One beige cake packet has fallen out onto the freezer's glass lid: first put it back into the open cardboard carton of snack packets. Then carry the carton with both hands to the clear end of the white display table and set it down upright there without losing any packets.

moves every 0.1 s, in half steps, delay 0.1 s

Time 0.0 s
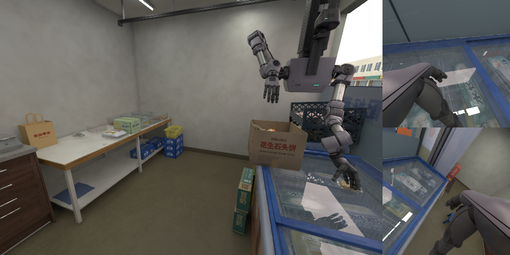C516 R621524479500600500466500406096t515488623i526605624m505606625r484606622l460602603e616422563 L709630426464583457407472522096t515512623i526395624m505394625r484394622l460398603e749553513

hold
R500506500 L500506500e500506500
R500520500e500520500 L500520500e500520500
R500536500e500536500 L500538500e500536500
R500548500e498548499 L500550500e499544498
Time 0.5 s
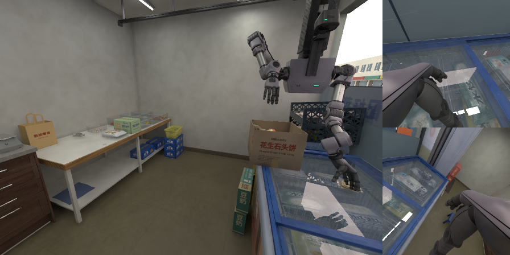C516 R621527479500600500466500406096t515488623i526605624m505606625r484606622l460602603e616423563 L709633426464583457407471522096t515512623i526395624m505394625r484394622l460398603e749554513

R500550500e498548499 L500550500e499544498
R500546500e499546498 L500544500e500544500
R500534500e503536503 L500534500e502544506
R500518500
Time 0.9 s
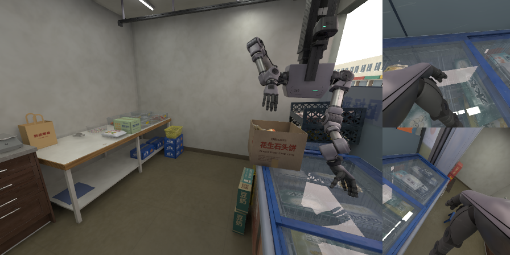C516 R621537479500600500466500406096t515488623i526605624m505606625r484606622l460602603e615433562 L709643426464583457407471522096t515512623i526395624m505394625r484394622l460398603e749563513

hold
hold
hold
hold
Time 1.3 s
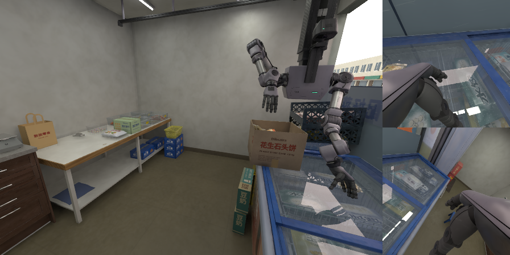C516 R621538479500600500466500406096t515488623i526605624m505606625r484606622l460602603e616436563 L709644426464583457407471522096t515512623i526395624m505394625r484394622l460398603e749566513

L507500502500496500500
L518498505499492498500
L532496509501484496500
L546494514501478496500
L558494518503470495500
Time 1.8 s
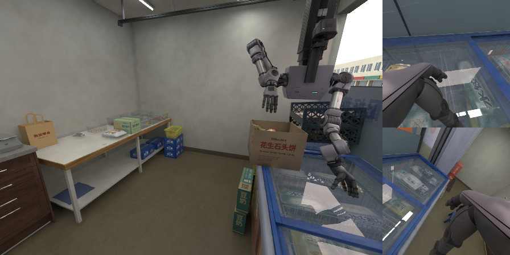C516 R621538479500600500466500406096t515488623i526605624m505606625r484606622l460602603e616436563 L712643427468583455405473517096t515512623i526395624m505394625r484394622l460398603e749567515

L569496528502466493500
L569494530502464491500
L567496536504464493500
L564498539504464493500
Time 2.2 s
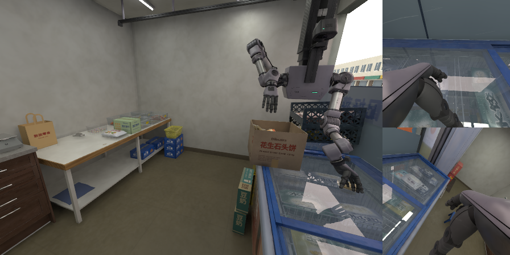C516 R621538479500600500466500406096t515488623i526605624m505606625r484606622l460602603e616436563 L726642432482585450403477495096t515512623i526395624m505394625r484394622l460398603e753571520

L561500544506462492500
L558502549505462490500
L557502550507464489500
L554506555507464489500
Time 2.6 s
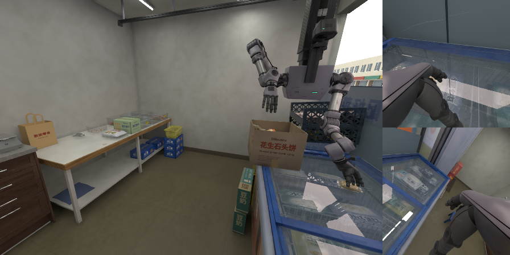C516 R621538479500600500466500406096t515488623i526605624m505606625r484606622l460602603e616436563 L739642441500587451407482469096t515512623i526395624m505394625r484394622l460398603e756573523

L551506558508464491500
L546506564510466491500
L542506563510466491500
L537508560509468489500
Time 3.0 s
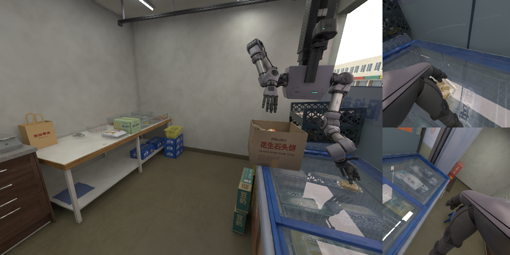C516 R621538479500600500466500406096t515488623i526605624m505606625r484606622l460602603e616436563 L752643455519589459418492443096t515512623i526395624m505394625r484394622l460398603e761575527

L530508552510474491500
L522504537508482493500
L513502523505488496500
L506502513
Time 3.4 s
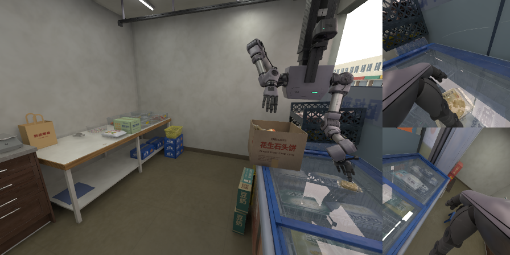C516 R621538479500600500466500406096t515488623i526605624m505606625r484606622l460602603e616436563 L757644464529590467428499431096t515512623i526395624m505394625r484394622l460398603e762576528

hold
hold
hold
L496508501
L492518502500502500500
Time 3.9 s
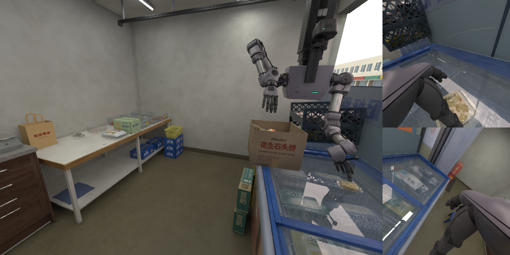C516 R621538479500600500466500406096t515488623i526605624m505606625r484606622l460602603e616436563 L758644465531590469429500429096t515512623i526395624m505394625r484394622l460398603e763576528

L492534500500504500500
L497546497
L505550488
L512550484
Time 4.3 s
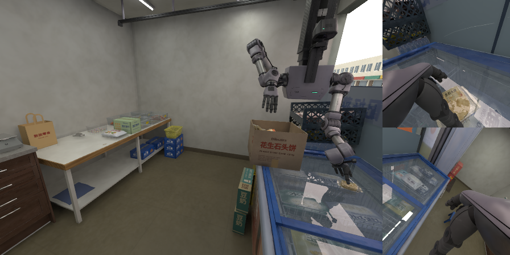C516 R621538479500600500466500406096t515488623i526605624m505606625r484606622l460602603e616436563 L757651465531590469428500430096t515512623i526395624m505394625r484394622l460398603e762575525

L512536486
L510524493
L503512497
hold
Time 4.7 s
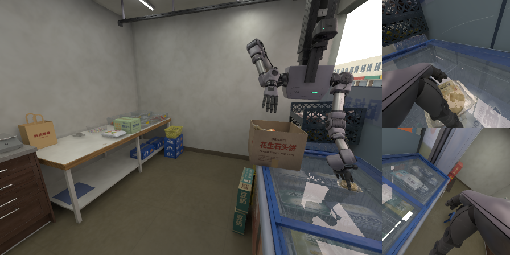C516 R621538479500600500466500406096t515488623i526605624m505606625r484606622l460602603e616436563 L759658463531590469428500430096t515512623i526395624m505394625r484393621l460398603e762572517

hold
Lr500502501
hold
hold
Lt500499500i500501500m500502500r500503501l500501501
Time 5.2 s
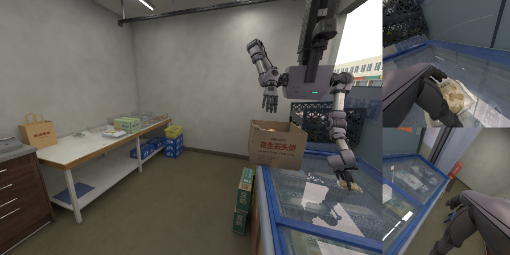C516 R621538479500600500466500406096t515488623i526605624m505606625r484606622l460602603e616436563 L759659463531590470428501430096t515512623i526395624m505394625r484393621l460398603e761572516

Lt500495501i500505501m500505500r501506500l501504502
Lt500492501i499508501m500508500r501510500l501506503
L501504502t500490501i499509501m500510500r501513501l501507503
Lt500490500i499510500m500511500r501515501l501506503
Lt500490500i499510500m500511500r501516501l501506502
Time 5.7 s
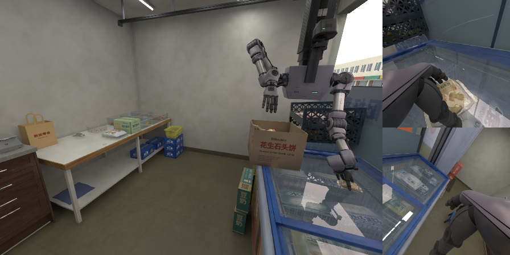C516 R621538479500600500466500406096t515488623i526605624m505606625r484606622l460602603e616436563 L760659463531590470428501430086t515504624i525403626m505402625r484397620l462404606e762572516

Lt500501500i500498500m500506500r501515501l502507502
Lt500491501i500504501m500501500r501507501l501503501
Lt501481501i499508501m500503500r500502501
Lt501473501i499511501m500505500
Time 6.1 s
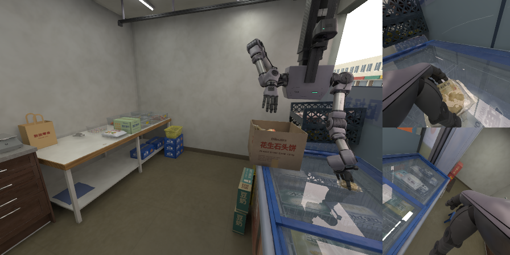C516 R621538479500600500466500406096t515488623i526605624m505606625r484606622l460602603e616436563 L760659463531590470428502430081t515502624i525405626m505407625r485406621l463411609e762572516

Lt502476500m500507500r500502501
L500494500t502478500i499513501m500509499r500504501
L499482496496502501500
L495464485497504503500r500501500
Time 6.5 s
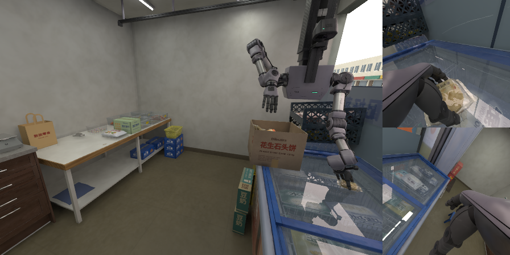C516 R621538479500600500466500406096t515488623i526605624m505606625r484606622l460602603e616436563 L759658463531590470428501430079t514499625i525404625m505406625r485407621l463411609e762572517

L491450469495508506500
L484436446494514508500
L480434433495520510500
L473430416493526511500
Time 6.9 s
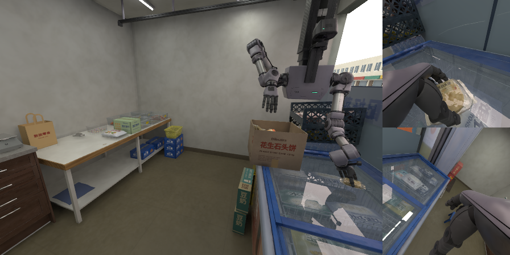C516 R621538479500600500466500406096t515488623i526605624m505606625r484606622l460602603e616436563 L758649457526590466424497435079t515500625i525405626m505406625r485406621l463410609e763574521

L470430413493528511500i500507501l500502501
L467428416493530511500
L465426418495532510500
L463422425495534510500
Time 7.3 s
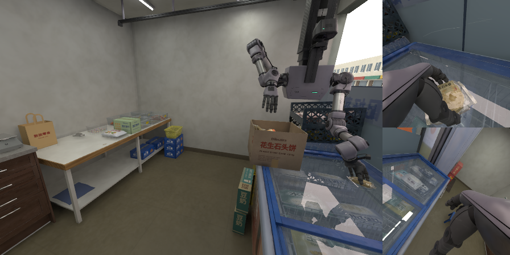C516 R621538479500600500466500406096t515488623i526605624m505606625r484606622l460602603e616436563 L751634440511590458414488451077t516499625i525408626m505405625r485406621l463410609e762572517

L458418427494536508500
L455418434495536506500
L453420439495538506500
L450418444497540503500
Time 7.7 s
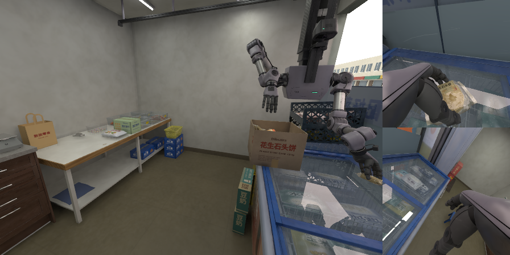C516 R621538479500600500466500406096t515488623i526605624m505606625r484606622l460602603e616436563 L742618425495589455405481474077t516499625i525408626m505405625r485406621l463411609e759569512

L447422453496540501500
L444424458498540501500
L444428465499540498500
L443430469499540498500t499479500i500507500m500510500r499501500
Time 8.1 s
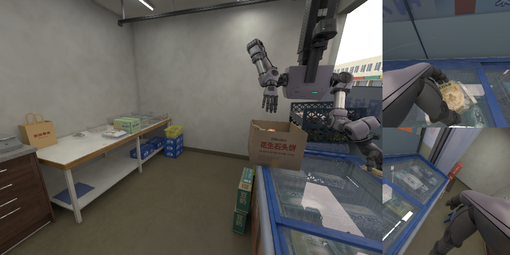C516 R621538479500600500466500406096t515488623i526605624m505606625r484606622l460602603e616436563 L729600414480588458402480505077t516499625i525408626m505405625r485406621l463411609e754565506

L441434478499540496500
L440438482501542496500i500506500r499501500
L438442487500540494500i500506501r499502500
L438446489500540494500i500506501r499502500
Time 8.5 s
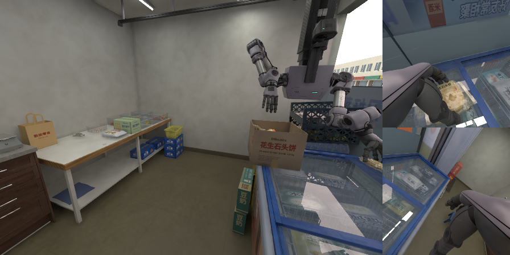C516 R621538479500600500466500406096t515488623i526605624m505606625r484606622l460602603e616436563 L718588410472589464406482530077t515499625i525409626m505405625r485406621l463410609e749562504

L436450496502540493500i500506501r499502500
L435452498502540491500i500506500r499502500
L434456503502538491500i501506500r499502500l501502501
L439464506502534491500i501506500r499502500l501502501
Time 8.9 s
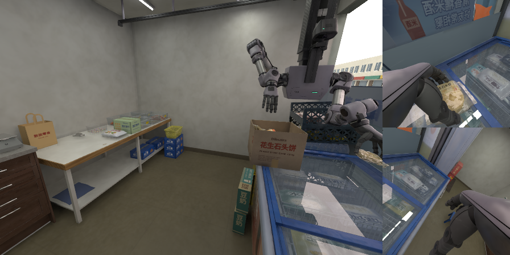C516 R621538479500600500466500406096t515488623i526605624m505606625r484606622l460602603e616436563 L705578409468591474417487555077t515499625i525409626m505405625r485406621l463410609e743557502

L445468506502532493500i501506501r499502501l501502501
L462478505501522496500i501506501r499502501l501502501
L476486505499514498500i501506501r499501500l501502501
L488496503i501506500r498500500l501502501
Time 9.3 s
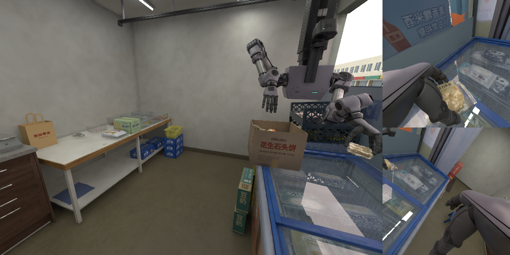C516 R621538479500600500466500406096t515488623i526605624m505606625r484606622l460602603e616436563 L694571410468593482431490571077t515499625i525409626m505405625r485406622l463410609e737553502

L496498501500502500500i501506500r498500500l501502501
Li501506500r498501500l501502501
Lt499479500i501506501r498501500l501502501
Li501506501r498501500l501502501
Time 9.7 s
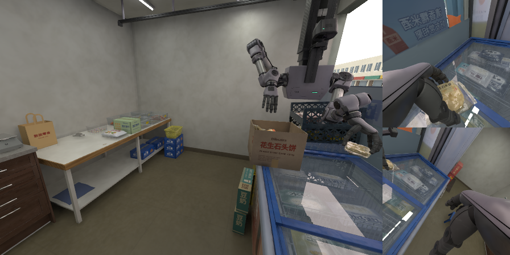C516 R621538479500600500466500406096t515488623i526605624m505606625r484606622l460602603e616436563 L692571411468593482433491573077t515499625i525409626m505405625r485405621l463410609e737552502

Li501506501r498501500l501502501 B498498503
Li501506500r498501500l501502501 B496494507
Li501506500r498501500l501502501 B492490513
Li501506500r498501500l501502501 B489485519
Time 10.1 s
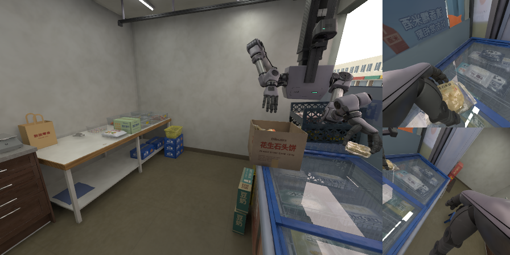C516 R622538479500600500467500406096t515488623i526605624m505606625r484606622l460602603e615436563 L693570411468593482432491573077t515499625i525409626m505405626r485405621l463410609e737552503

Li501506501r498501500l501502501 B485480525
Li501505501r498501500l502502501 B482476530
Li501506501r498501500l502502501 B479472535
Lt500479500i501506500r498501500l502502501 B477468540
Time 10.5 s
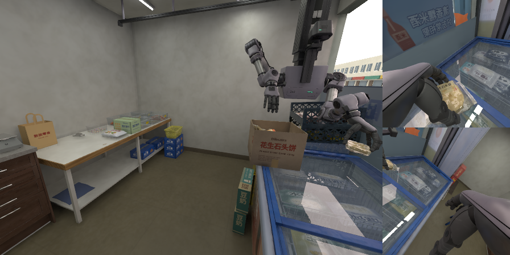C516 R623538479500600500473500404096t515488623i526605624m505606625r484606622l460602603e611436563 L699570417469593480427491568077t515499625i525409626m505405626r485405621l463410609e736552511

Li501506500r498501500l502502501 B474464545
Li501505500r498501500l502502501 B472460549
Li501505501r498502500l502502501 B469456554
Li501506501r498502500l502502501 B468454557
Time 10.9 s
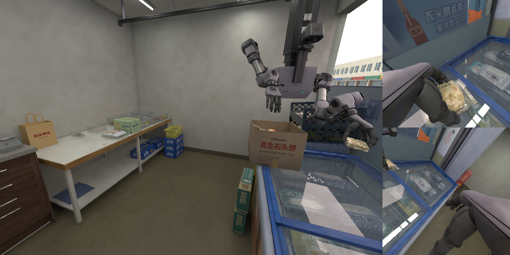C516 R626538481500600500486500401096t515488623i526605624m505606625r484606622l460602603e604435562 L709570429472593476419491558077t515499625i525409626m505405626r485405621l463410609e734552527

Li501506501r498502500l502502501 B465450562
Li501506500r498502500l502503501 B463446566
Li501506500r498502500l502503501 B462445568
L500500498i501505500r498502500l502503501 B461442571
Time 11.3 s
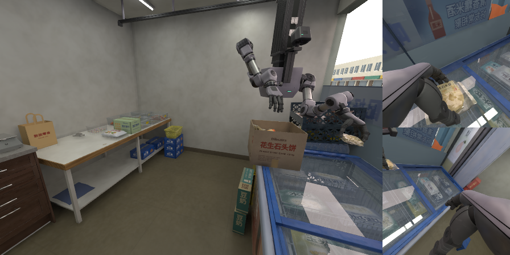C516 R629538484500600500503500400096t515488623i526605624m505606625r484606622l460602603e593435560 L720571447477593472411490544077t515499625i525409626m505405626r485406621l463410609e728552547

Li501505501r497502500l502503501 B459440574
Li501505501r497502500l502503501 B458439575
Li501506501r497502500l502503501 B457436578
Li501506500r497502501l502503501 B457436578
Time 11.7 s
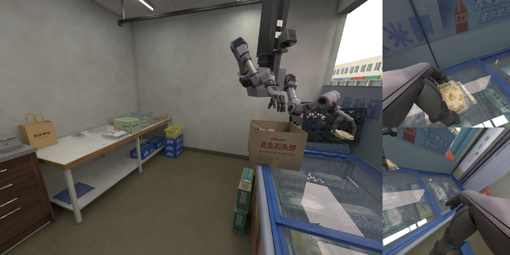C516 R632538488500600500524500403096t515488623i526605624m505606625r484606622l460602603e582435555 L729571470483593468403491524077t515499625i525409626m505405626r485406621l463410609e716552571

Li502506500r497502501l502504501 B457435579
Li502505500r497502500l502504501 B456435580
Li502505501r497500500l502503501 B456435579
Li502505501r497501500l502502501 B456435579
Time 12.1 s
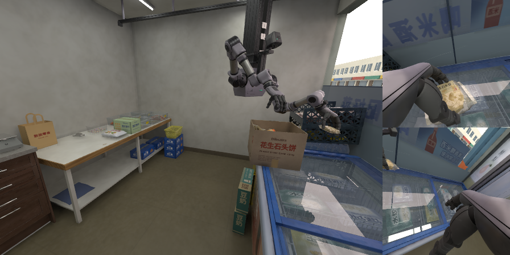C516 R634538493499600500547500412096t515488623i526605624m505606625r484606622l460602603e567435544 L732571501491593464400490499077t515499625i525409626m505405626r485406621l463411609e692552597

Li502506501r497501500l502503501 B456434580
Li502506500r497501500l502504501 B457435579
Li502506500r497501500l502503501 B458438576
Li502505500r497501500l502503501 B459439575
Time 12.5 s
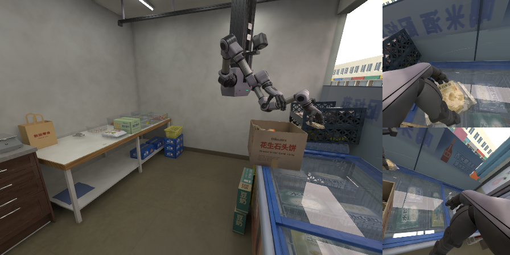C516 R635538498499600500564500423096t515488623i526605624m505606625r484606622l460602603e561435536 L730571525499593464403490479076t515499625i525409626m505405626r485405621l463411609e674553609

Li502505501r497501500l502503501 B460441572
Li502505501r497501500l502503501 B462444569
Li502506501r497502500l502503501 B463447566
Li502506500r497502500l502503501 B464448564
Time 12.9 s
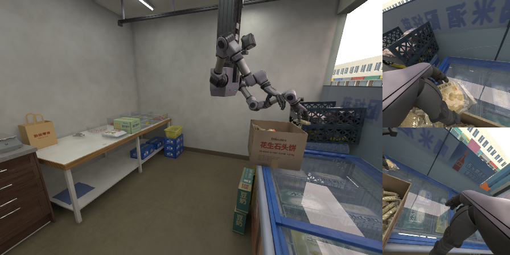C516 R635538503499600500578500438096t515488623i526605624m505606625r484606622l460602603e554435525 L722571549506593464409490460077t515499625i525409626m505405626r485405621l463411609e650552620

Li502505500r497502500l502504501 B466451560
Li502505500r497502500l502504501 B468454556
Li502505501r497502500l502503501 B471459551
Li502505501r497501500l502502501 B473462548
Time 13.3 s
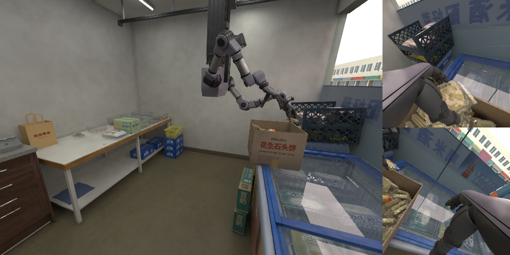C516 R635538507500600500588500452096t515488623i526605624m505606625r484606622l460602603e551435514 L712571567512593466417490444077t515499625i525409626m505405626r485406621l463411609e629552625

Li502506501r496501500l502503501 B475466543
Li502506500r496502501l502504501 B478470537
Li502505500r496502501l502503501 B481474532
Li502505500r496502500l502503501 B484479527
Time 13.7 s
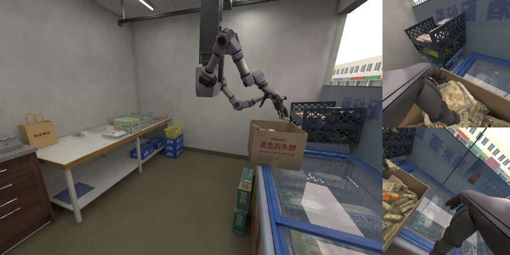C516 R634538510500600500593500464096t515488623i526605624m505606625r484606622l460602603e550435507 L703571579517593468425491434076t515499625i525409626m505405626r485406621l463411609e613552626

Li502505501r496501500l502503501 B487483522
Li502505501r496501500l502504501 B490487517
Li502505501r496501500l502503501 B493491511
Li502505500r496501500l502503501
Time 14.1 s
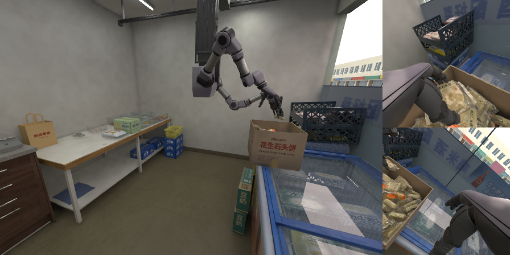C516 R633538511500600500595500470096t515488623i526605624m505606625r484606622l460602603e549436502 L698571585519593469430491430077t515499625i525409626m505405626r485405621l463411609e605552626

Li502505500r496501500l502503501
Li502505500r496502500l503504501
Li502505501r496502500l503504501
Li502505501r496502500l502503501
